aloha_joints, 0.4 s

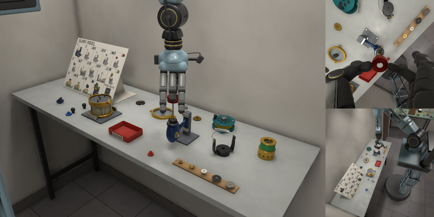R joints 22 58 -8 116 46 8 73, 531 -274 211, 0 -2 -100, -83 -56 1, 37, tips 0 -31 158, 30 95 176, 0 29 160, -30 95 176. Torso joints 872. Base. Camera -221 -830 619, 70 56 -44, 63 -78 0
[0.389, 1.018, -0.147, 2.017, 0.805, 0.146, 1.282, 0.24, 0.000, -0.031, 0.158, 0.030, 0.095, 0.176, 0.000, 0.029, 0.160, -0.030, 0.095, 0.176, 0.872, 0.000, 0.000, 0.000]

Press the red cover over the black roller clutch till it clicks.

[0.419, 1.108, -0.106, 1.965, 0.819, 0.093, 1.272, 0.15, 0.000, -0.027, 0.157, 0.030, 0.095, 0.176, 0.000, 0.024, 0.158, -0.030, 0.095, 0.176, 0.872, 0.000, 0.000, 0.000]
